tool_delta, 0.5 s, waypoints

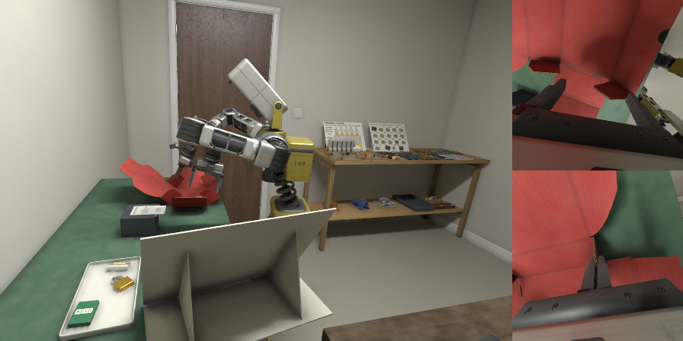R -384 449 1361, -42 90 -9, -20 0 98, 2. L -208 426 1168, -25 97 -5, 94 25 21, 110. Base. Camera 517, 2 28 96, 100 -6 0

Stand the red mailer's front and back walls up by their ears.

R491500498500517499498 L500451510501500500500 B500500500
